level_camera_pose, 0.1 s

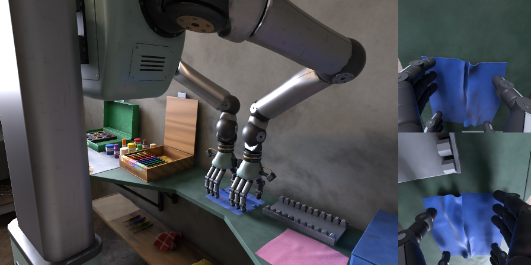R 180 429 792, 0 100 0, -77 0 -64, 89, tips 0 -54 145, 23 52 147, 0 53 147, -23 52 147. L 102 431 881, -1 100 -1, 78 2 63, 88, tips 0 54 145, 23 -53 147, 0 -52 147, -23 -52 147. Base. Camera 454, 1 24 97, 100 -2 0
R545607448500600500423500436089t500500500i500500500m500500500r500500500 L525608470499600499578502563088t500500500i500500500m500500500r500500500 B500500500

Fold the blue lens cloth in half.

R545608448500600500423500436090 L525608470499600499578502563089
